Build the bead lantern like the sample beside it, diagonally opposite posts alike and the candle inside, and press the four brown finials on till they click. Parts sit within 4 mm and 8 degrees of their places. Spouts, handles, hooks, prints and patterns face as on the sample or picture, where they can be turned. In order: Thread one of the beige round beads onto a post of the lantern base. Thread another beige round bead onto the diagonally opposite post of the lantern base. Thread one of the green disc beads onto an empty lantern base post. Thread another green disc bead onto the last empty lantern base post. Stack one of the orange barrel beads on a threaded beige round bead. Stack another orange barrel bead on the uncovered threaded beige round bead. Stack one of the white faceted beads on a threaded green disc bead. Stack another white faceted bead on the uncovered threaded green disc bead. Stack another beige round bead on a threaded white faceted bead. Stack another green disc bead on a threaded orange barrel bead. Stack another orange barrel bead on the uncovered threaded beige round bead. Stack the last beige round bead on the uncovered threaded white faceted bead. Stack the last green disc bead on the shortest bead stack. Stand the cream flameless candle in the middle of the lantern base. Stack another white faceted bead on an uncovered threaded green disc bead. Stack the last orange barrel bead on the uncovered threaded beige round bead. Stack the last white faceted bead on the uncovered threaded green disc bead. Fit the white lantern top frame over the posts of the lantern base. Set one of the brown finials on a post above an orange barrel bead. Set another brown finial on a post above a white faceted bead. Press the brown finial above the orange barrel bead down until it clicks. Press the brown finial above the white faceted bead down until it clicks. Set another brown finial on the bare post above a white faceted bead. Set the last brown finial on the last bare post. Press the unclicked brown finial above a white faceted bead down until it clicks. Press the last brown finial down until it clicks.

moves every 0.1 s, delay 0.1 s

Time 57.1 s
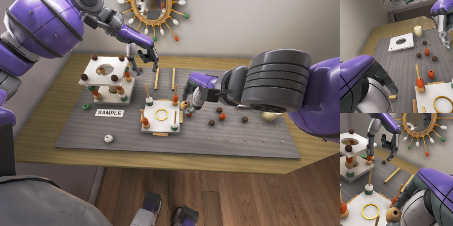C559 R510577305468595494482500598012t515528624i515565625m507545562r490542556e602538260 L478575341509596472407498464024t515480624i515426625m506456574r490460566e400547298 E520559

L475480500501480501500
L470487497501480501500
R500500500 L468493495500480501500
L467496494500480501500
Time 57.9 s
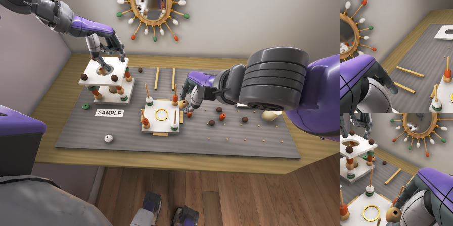C559 R510577305468594494482500598012t515528624i515565625m507545562r490542556e602539260 L453568338519597483442497418024t515480624i515426625m506456574r490460566e380512272 E520559

L466498493501481501500
L468499493501481501500
L468499493501480501500
L468499492501481501500
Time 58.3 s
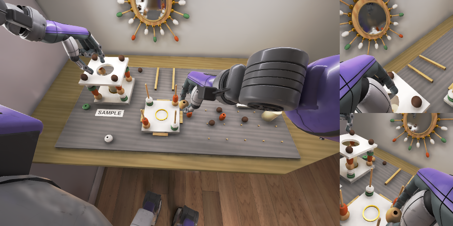C559 R510577305468594494482500598012t515528624i515565625m507545562r490542556e602539260 L439568335522597491469498405024t515480624i515426625m506456574r490460566e381495258 E520559

L468499492501481501500
L468499492500481501500
L465499492500480502500
L463499492501481502500
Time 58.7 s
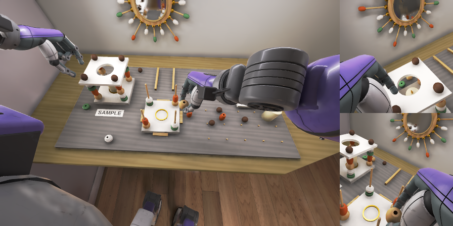C559 R510577305468594494482500598012t515528624i515565625m507545562r490542556e602539260 L425567332522598498497499400024t515480624i515426625m506456574r490460566e385484249 E520559

L457499491501483501500
L454503490500486501500
L460517491500492501500
L473533494500497500500
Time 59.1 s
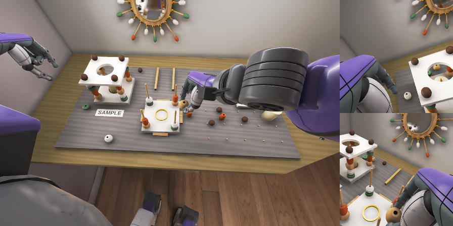C559 R510577305468594494482500598012t515528624i515565625m507545562r490542556e602539260 L407570328521598504517500401024t515480624i515426625m506456574r490460566e387481243 E520559

L489546497
L502553500
L509554503
L512553503
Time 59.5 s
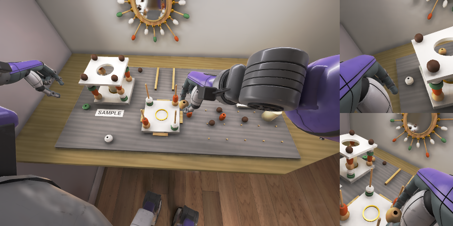C559 R510577305468594494482500598012t515528624i515565625m507545562r490542556e602539260 L406592328522598504517500401024t515480624i515426625m506456574r490460566e377502245 E520559

L510543502
L508531502
L504516501
L501506500500500501500
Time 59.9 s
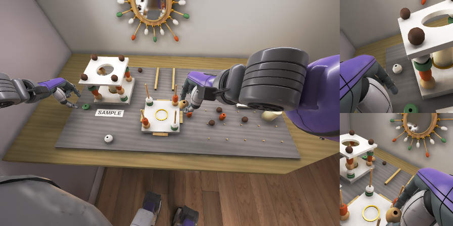C559 R510577305468594494482500598012t515528624i515565625m507545562r490542556e602539260 L409605329521598504517500401024t515480624i515426625m506456574r490460566e375514249 E520559

hold
hold
R493502499499500499500 L501507500
R486503498 L503515500
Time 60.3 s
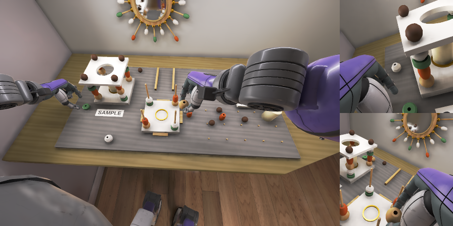C559 R509577305468595494482500598012t515528624i515565625m507545562r490542556e601539261 L409607329520598504517500401024t515480624i515426625m506456574r490460566e375515250 E520559

R485504497498500499500 L505519501
R489505497 L505518501t500497500i500502500
R495505498 L504513500t500495500i500504500
R498505500 L503507500
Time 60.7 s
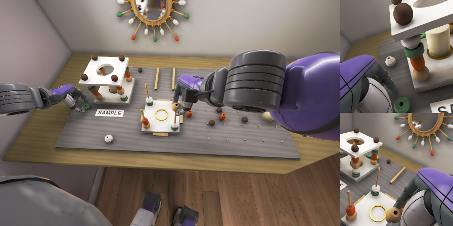C559 R504579304469595492482502598012t515528624i515565625m507545562r490542556e598540265 L411614329520598504517500401021t515478624i515427625m506456574r490460566e375520253 E520559

R500506500 Lt500496500i500504500
R500508500 L500501500t500496500i500504500
R500511500 Li500504500
R500515500 Lt500496500i500504500
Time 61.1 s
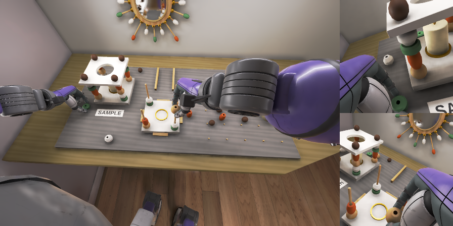C559 R504582304469595492482502598012t515528624i515565625m507545562r490542556e597542265 L412614329520598504517500401016t515475624i515432625m507456574r490460566e375520254 E520559

R500524500 Lt500495500i500504500
R500533500 Lt500498500i500502500
R500533500 L500498500t500494499i500504499
R500527500t500510498i502491498r500501499 L500494501t501489497i502509498m500500497r500500497
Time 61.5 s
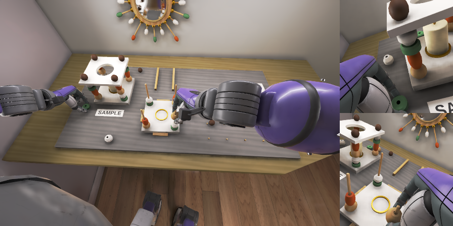C559 R504594304469595492482503598012t515528624i515565625m507545562r490542556e597550262 L411614329520598504517500401014t515474625i515433625m507456574r490460566e375520254 E520559

R500518500t500503499i501497499r500501500 L500483501t501487497i502511497
R500511500t500499500i500501500r500499500 L500471500t501493498i501507498m500500497r500500497
Ri499501500r500499501 L500459499t500496499i500505499m500500497r500500497
Rt500498500i499502500 L501451499m500500497e503473481
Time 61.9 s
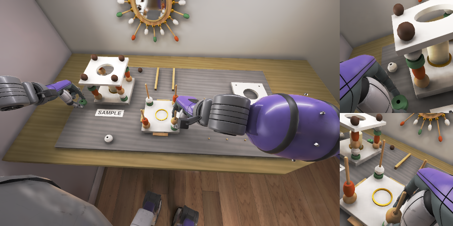C559 R504600304469595492482502598015t515526624i515567625m507545562r490542556e596553261 L411602329520598504517500401013t515473624i515434625m507456571r490460562e375513249 E520559

R501498500i500502500 L505448499t501495499m500500497r500500497e505473481
R503495501t500498500e503493501 L511451498500502500500t501493498i501507498m500500497r500499497
R510491503500500501500i500502500m500499502r500500502 L518457495500508500500t501492498i501508498m500500497
R517490506t501498500m500499507r500499505 L523464494500514499500t501490497i501510497m500500497r500499498
